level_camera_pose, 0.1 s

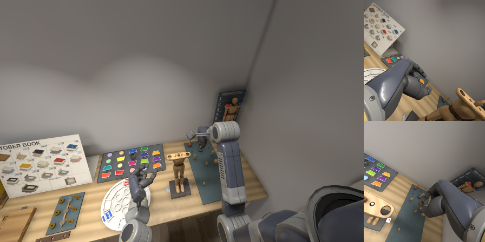R 88 533 407, -8 100 -1, -15 0 99, 4, tips 15 32 125, 16 58 126, 6 45 64, -10 42 57, -22 41 52. L -134 557 294, 44 34 83, 88 0 -47, 17, tips 15 -24 124, 15 -69 126, 6 -43 75, -10 -40 66, -22 -39 60. Base. Camera 1634, 0 69 73, 100 0 0
R522633352492600499485500599004t500500500i500500500m500500500r500500500l500500500 L467639323544534583588500453017t500500500i500500500m500500500r500500500l500500500 B500500500

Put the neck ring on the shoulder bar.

R518626348491600498469500595000t501509497i501491497
